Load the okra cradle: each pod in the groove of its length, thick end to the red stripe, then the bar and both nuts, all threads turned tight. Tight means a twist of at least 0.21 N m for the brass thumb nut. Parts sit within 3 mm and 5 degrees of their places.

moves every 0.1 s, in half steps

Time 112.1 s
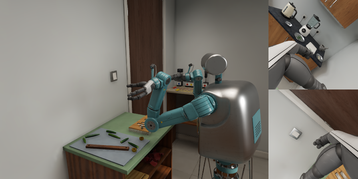C513 R558567605409503459461523589096t515488623i521606624m504606625e634619638 L489559486401513497494478597096t515512623i521394624m504394625e522619522

hold
Lm500502500
Li498500500m500519499
Li496500500m500544485
Li495500500m501555462
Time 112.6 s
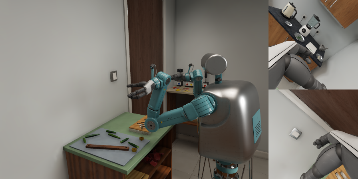C513 R558567605409503459461523589096t515488623i521606624m504606625e634619638 L489559486401513497494478597092t515512623i519395624m504416623e522619522

Lm502541456
Li498500500m502518469
Lm501504487
Lm500501494
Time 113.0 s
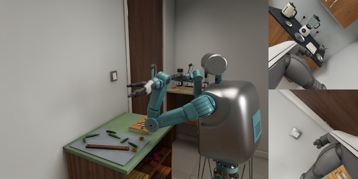C513 R558567605409503459461523589096t515488623i521606624m504606625e634619638 L489559486401513497494478597072t515512623i516395624m506456579e522619522

Li499501500m500500495
L500498500t500494501i499506501
L500496500t500489501i500511501
L500496500t500488501i500514501
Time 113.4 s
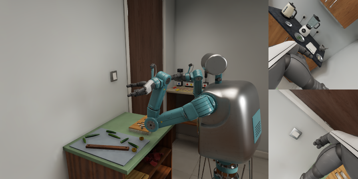C513 R558567605409503459461523589096t515488623i521606624m504606625e634619638 L489559486401513497494478597059t515504624i515404625m506456574e522619522

Lt500487500i500513500
Lt500488500i500513500
Lt500487500i500512500
Lt500487500i500513500
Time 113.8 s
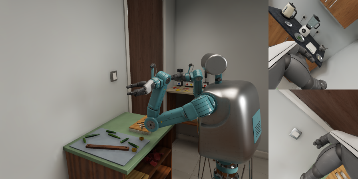C513 R558567605409503459461523589096t515488623i521606624m504606625e634619638 L489559486401513497494478597036t515489624i515420625m506456574e522618522

Lt500489500i500512500
Lt500490500i500507500
R500496500 L500498500t500491500i500505500e504498507
R501488499e488504481 L501488499t500499500i500504500e519488529
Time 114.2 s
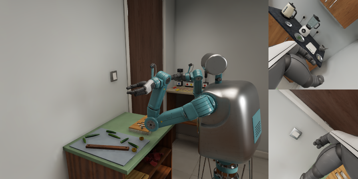C513 R558567605409503459461523589096t515488623i521606624m504606625e634618638 L489558486401513497494478597019t515477624i515430625m506456574e522618522

R503474497e482502467 L503474497t501488497i502517496m500500498e534472542
R503462497e485490461 L503460497t500498500i500502500m500500501e543458545
R501450499e487476463 L501452499t501490498i501508498m500500499e541448541
R500442500e481466466 L501444501501500501500t500503501i499493502m500500501e539438538
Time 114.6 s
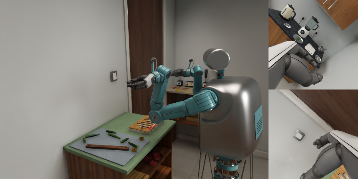C513 R558557604409503459460523589096t515488623i521606624m504606625e631616631 L489549486401513497494477597008t516470623i516439624m506456574e530610531

R500448500e488466470 L500448500e533444526
R500454500e495468472 L500452500t499504501e529448519
R500456500501500501500e498470474 L500456500e529454513
R500458500e499468476 L500458500e528454512
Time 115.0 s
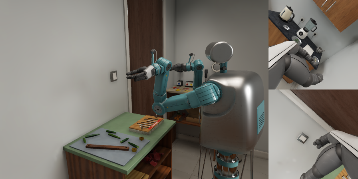C513 R558547604409503458460522589096t515488623i521606624m504606625e629608625 L489539486401512497494477597014t515474624i516433626m506456574e536598536

R499460501e499468479 L499460501e527456511
R499460501e498466477 L499460501e524456511
R500460500e498468477 L499460501e524456508
R500460500e496466476 L500460500e525456509
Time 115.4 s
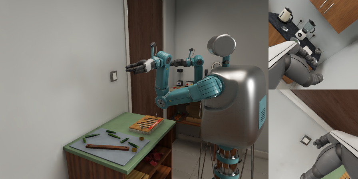C513 R558538604409503459460522589096t515488623i521606624m504606625e628601620 L489530486401512497494477597015t515474624i516433626m506456574e541588538

R499460501e495466474 L500460500e525454512
R499460501e492466474 L499460501499500499500e525454512
R499464501499500499500e494470470 L497464503e527456511
R499474501e499478465 L499472501e532464511
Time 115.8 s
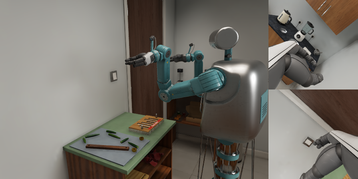C513 R558530605409503458460523589096t515488623i521606624m504606625e627595614 L488522486401513497494477597015t515474624i516433626m506456574e547578541

Re497492467 L500486500e528476512
L501496501e515490510
R499500501 Le504498504
hold
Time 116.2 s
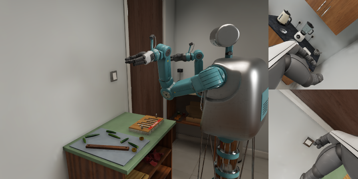C513 R558530605409504459460523589096t515488623i521606624m504606625e627594610 L488522487401513497494477597015t515474624i516433626m506456574e551575542

hold
hold
B501501498
B509505489
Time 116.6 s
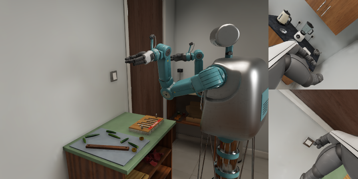C513 R558530605409503459461523589096t515488623i521606624m504606625e627594610 L488521487401513497494477597015t515474624i516433626m506456574e551575542

B522511474
B536518458
B545523447
B548524442
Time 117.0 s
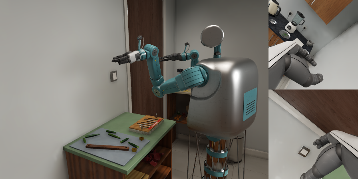C513 R552530621404504472473523594096t515488623i521606624m504606625e622594615 L467522513401513511508477597015t515474624i516433626m506456574e539575557

B545522445
B537519455
B525513469
B511506486
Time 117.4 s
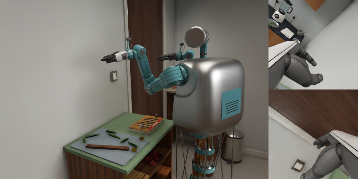C513 R549530636401504484485523596096t515488623i521606624m504606625e618594622 L452522540403513522519478596015t515474624i516433626m506456574e527575576

hold
hold
hold
hold
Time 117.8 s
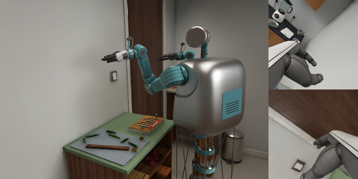C513 R550530635401503483485523596096t515488623i521606624m504606625e618594622 L453521538403513522519477596015t515474624i516433626m506456574e527575576

hold
hold
hold
hold
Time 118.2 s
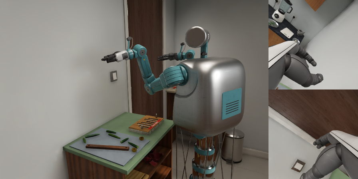C513 R550530635401503483485523596096t515488623i521606624m504606625e618594622 L453521538403513522519477595015t515474624i516433626m506456574e527575577

hold
hold
L500496500500500503500
L497490500500500506500
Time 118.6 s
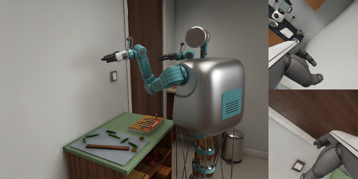C513 R550530635401503483485523596096t515488623i521606624m504606625e618594623 L453521539403512522520478595015t515474624i516433626m506456574e527575577

L494482500500500511500e480508488
L492474500500500514500e469514482
L489468503498500518500e462516478
L489460505497502523500e458518473
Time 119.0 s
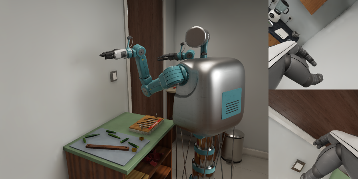C513 R550530635401503483485523596096t515488623i521606624m504606625e618594622 L451514539403501522522481596015t515474624i516433626m506456574e522577573

L490454510496504528500e451522466
L491450514495506530500e446522458
L492448521494508531500e442524450
L494448528489512532500e439522442
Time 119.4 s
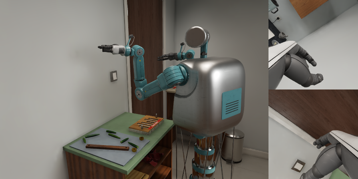C513 R550530635401503483485523596096t515488623i521606624m504606625e618594623 L449503543406481527530490595015t515474624i516433626m506456574e510582565

L495450538485514534500e437522433
L496456548484518532500e435520423
L497464558481520529500e436514415
L498476568477524528500e439510406
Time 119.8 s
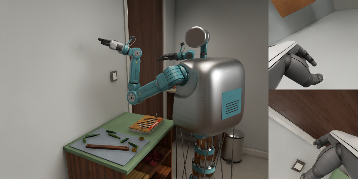C513 R550530635401503483485523596096t515488623i521606624m504606625e618594623 L449493554416465542541511590015t515474624i516433626m506456574e497585550

L495492576473526523500e440504397
L491510580468528516500e445496392
L487528582466528510500e450486390
L482548580462526503500e456476387
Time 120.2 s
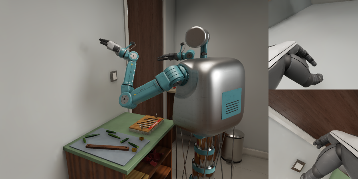C513 R550530635401503483485523596096t515488623i521606624m504606625e618594623 L447497572431469565555535576015t515474624i516433626m506456574e485585528

L476568573460524496500e462466387
L469586560461522491500e470458387
L461602546461518482500e476450390
L455612526461512476500e483438395
